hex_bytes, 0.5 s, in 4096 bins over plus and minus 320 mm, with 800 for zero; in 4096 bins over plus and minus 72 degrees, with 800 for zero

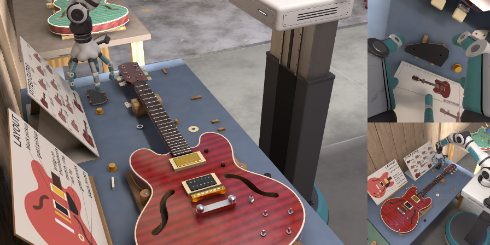R -360 712 1344, 1 100 0, -12 0 -99, 133, tips 0 -74 147, 70 -23 147, 44 60 147, -44 60 147, -71 -23 147. Base. Camera 802, -2 56 83, 100 3 0

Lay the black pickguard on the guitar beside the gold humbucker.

7F57F48687F3803800283800800800800800800800800800800800800800800800800800800
